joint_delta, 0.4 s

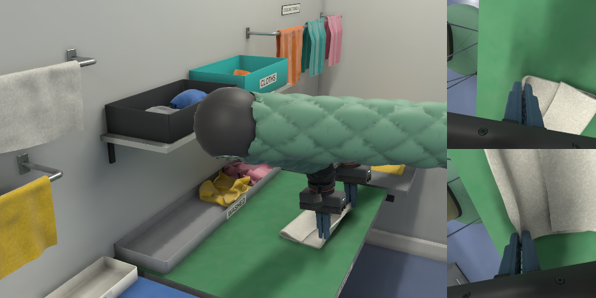R joints 37 43 -54 135 66 -111 173, 478 -140 45, -12 1 -99, 99 -11 -12, 4. L joints 99 35 -122 131 84 -65 1, 496 77 46, -11 0 -99, 99 -6 -11, 3. Torso joints 651. Base. Camera 206 1148 684, 46 -82 -34, -88 -48 -1

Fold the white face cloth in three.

R593507461404672520483500 L496492535393693452344501 B500500500
